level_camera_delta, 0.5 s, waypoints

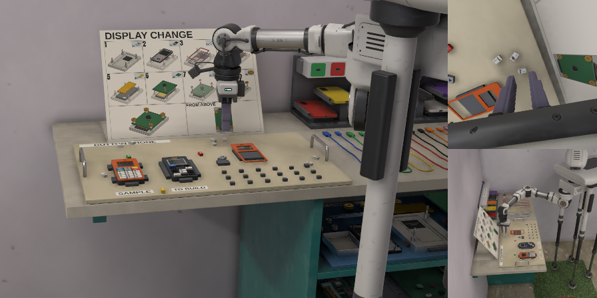R 23 577 1830, 0 100 -1, -6 1 100, 21. Base. Camera 633, 1 33 94, 100 -3 0

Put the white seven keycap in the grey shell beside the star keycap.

R499528499500500500500
